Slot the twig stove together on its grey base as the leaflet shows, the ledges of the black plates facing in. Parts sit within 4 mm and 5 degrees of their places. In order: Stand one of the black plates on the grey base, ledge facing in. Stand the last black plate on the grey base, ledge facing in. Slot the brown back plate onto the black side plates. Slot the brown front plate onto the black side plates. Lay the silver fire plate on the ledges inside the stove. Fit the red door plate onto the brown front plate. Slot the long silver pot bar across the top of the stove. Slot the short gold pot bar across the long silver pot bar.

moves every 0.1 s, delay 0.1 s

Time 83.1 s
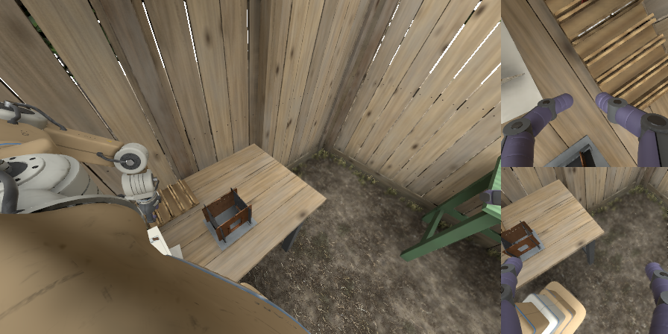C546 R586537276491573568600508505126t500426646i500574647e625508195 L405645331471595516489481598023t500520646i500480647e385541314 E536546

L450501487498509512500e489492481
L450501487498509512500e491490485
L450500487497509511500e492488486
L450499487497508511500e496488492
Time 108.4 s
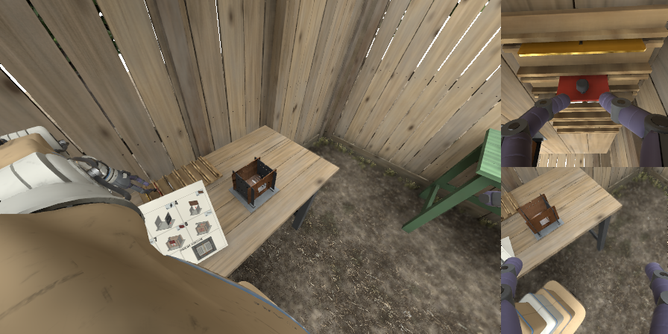C546 R586538276491573568600508505126t500426646i500574647e625509195 L382653367539586532435502576030t500524646i500477647e388555314 E536546

hold
L503505500500501499500t500496500i500506499
L505513501
L505515501t500496500i500506499
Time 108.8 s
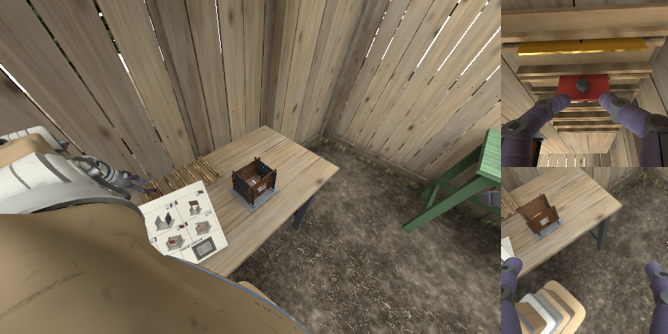C546 R586538276491573568600508505126t500426646i500574647e625509195 L382653367540586531435502576028t500523646i500478647e388557314 E536546

L504512501t500496500i500505500e507522496
L503508500t500496500i500504500e506517497
L502504500t500496500i500504500e504510498
Lt500496500i500505500e502504499
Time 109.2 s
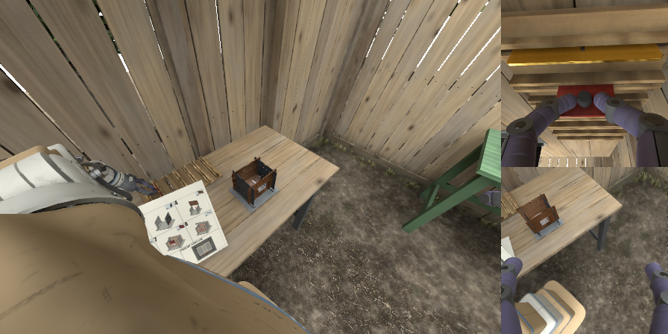C546 R586538276491573567600508505126t500426646i500574647e625509195 L384659368540586531435503576017t500518646i500484646e391566312 E536546

Lt500498500i500499500
Lt500492496i500513494
Lt500482491i500527485
Lt500476487i500536478
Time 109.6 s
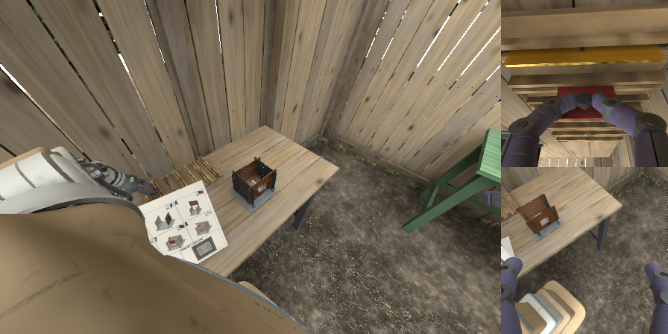C546 R586538276491573568600508505126t500426646i500574647e625509195 L384660368540586531435503576011t500514645i500487646e391567312 E536546

hold
L500496499
L501488499
L501477500
L503465502500499500500
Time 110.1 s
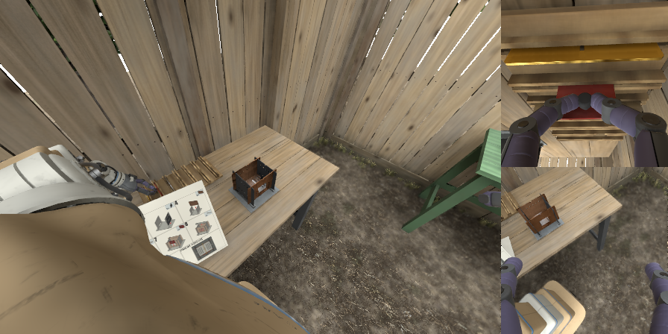C546 R586538276491573567600508505126t500426646i500574647e625509195 L384659369540586531435503576009t500514645i500488645e391564313 E536546

L507458503500497500500
L519460507500494500500
L533464513500492499500
L544474519499491499500
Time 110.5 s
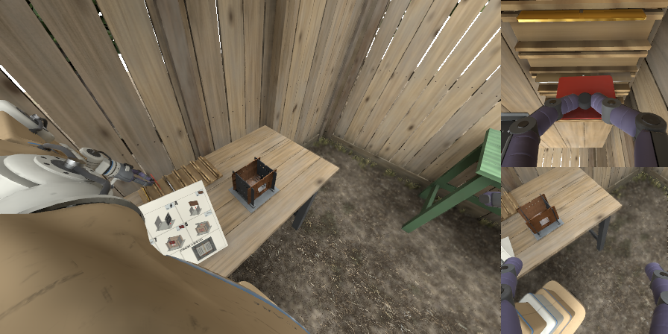C546 R586538276491573568600508505126t500426646i500574647e626509194 L388644371538586534431502572009t500514645i500488645e385540314 E536546

L547486523499490500500
L548495525500489500500
L547501525500488500500
L548504525500487500500
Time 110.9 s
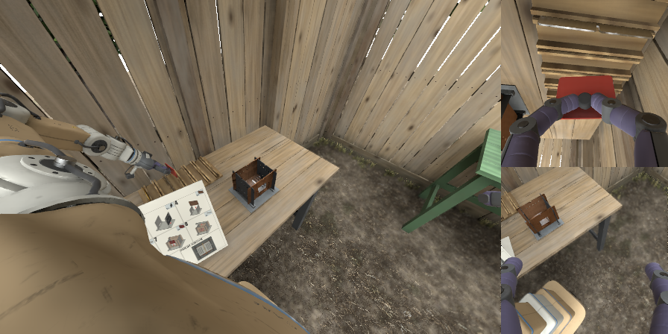C546 R586538276491573567600508505126t500426646i500574647e625509195 L407637381533586539421502561009t500514645i500488645e384535314 E536546

L549506524500487500500
L550506523501487499500
L549504522501487500500
L549502520501487500500
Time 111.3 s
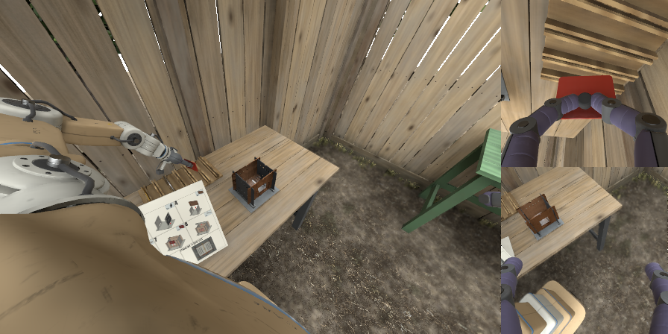C546 R586538276491573568600508505126t500426646i500574647e625509195 L427640392525586545411503545009t500514645i500488645e391544321 E536546

L550499519501486500500
L552495517500485500500
L554492514500485500500
L552488511501484500500
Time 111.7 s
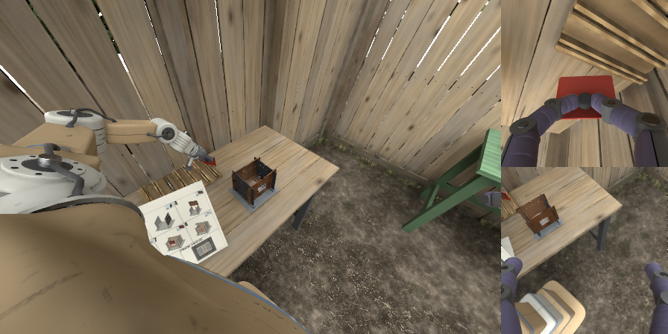C546 R585538275491573568600508505126t500426646i500574647e625509195 L448641401516586549403503526009t500514645i500488645e404554330 E536546

L552485508501484500500
L552480505501484500500
L551477502501483500500
L550473498501483501500
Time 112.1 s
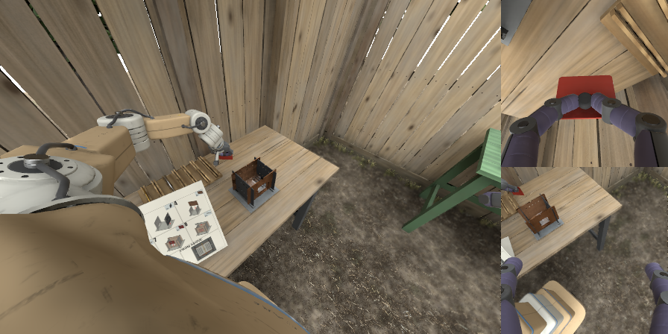C546 R585538275491573567600508505126t500426646i500574647e625508194 L470636406504585552400503503009t500514645i500488645e423559338 E536546

L547471495500484501500
L548469492500483500500
L547470489501483500500
L545473484501484501500
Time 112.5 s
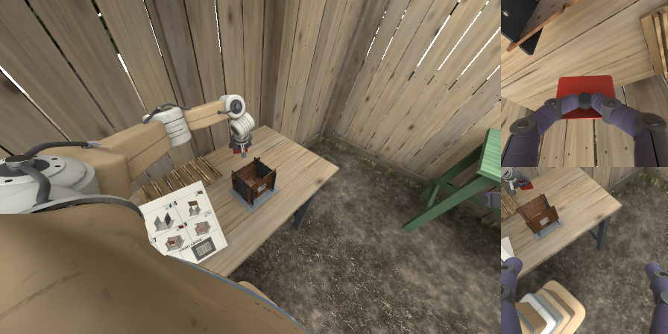C546 R585538275491573567600508505126t500426646i500574647e624508194 L491624405491585552403503478009t500514645i500488645e450557342 E536546

L544475480500484501500
L543480473500485500500
L541486466501486500500
L535494459501487501500
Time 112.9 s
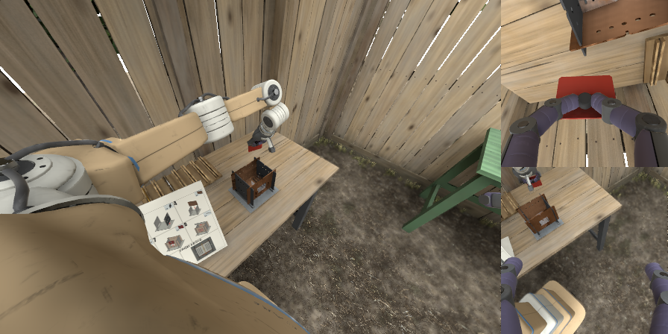C546 R585538275491573568600508505126t500426646i500574647e624508194 L509614397479585548410502456009t500514645i500488645e478548335 E536546

L528501453501489501500e538496470
L520509450501492501500e521510478
L513515452500495500500
L507514463500497500500
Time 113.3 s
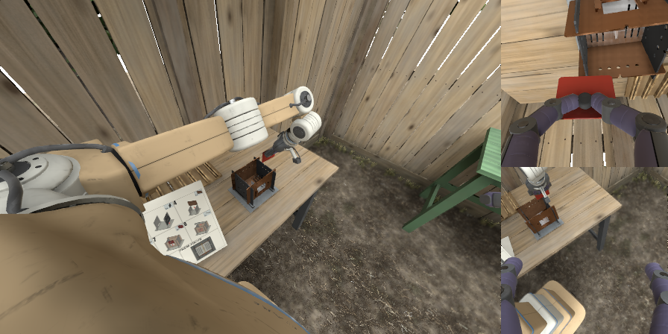C546 R585538275491573568600508505126t500426646i500574647e624508195 L523615379470584546419502442009t500514645i500488645e494546324 E536546

L503511473500497500500
L503510478e501516494
L502509480e491532499
L499509482500498500500e490536496
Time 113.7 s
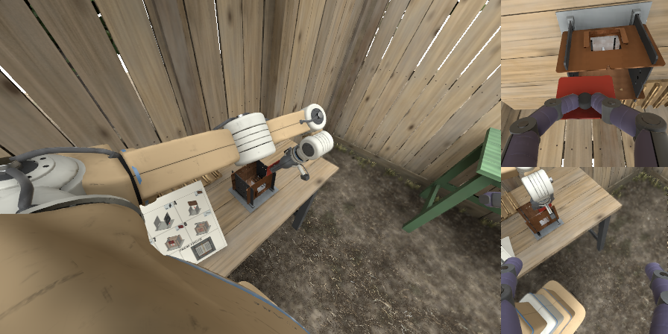C546 R585538275491573568600508505126t500426646i500574647e624508195 L526620367468583545421503439009t500514645i500488645e498552319 E536546

L492516483500497500500e491536492
L488528481501497501500e490537490
L483529491501497501500e486530496
L479522506
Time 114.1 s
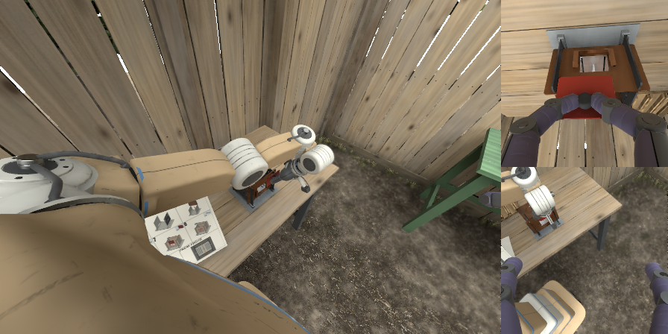C546 R585538275491573568600508505126t500426646i500574647e624508195 L525629358466584543423502436009t500514645i500488645e494567316 E536546

L480514514
L485508513
L492503507
hold
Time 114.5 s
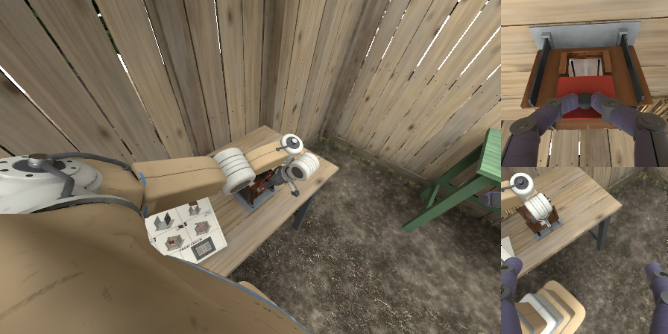C546 R585538275491573568600508505126t500426646i500574647e624508195 L519637362465583543424502435009t500514645i500488645e487573318 E536546

L498497499
hold
hold
L496499500
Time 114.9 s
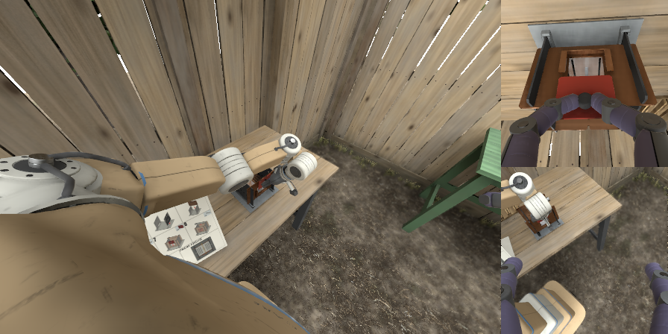C546 R585538275491573568600508505126t500426646i500574647e624508195 L518637363465583543424502435009t500514645i500488645e486573319 E536546

L494500502
L494501503
L494501503501499500500
L495500502
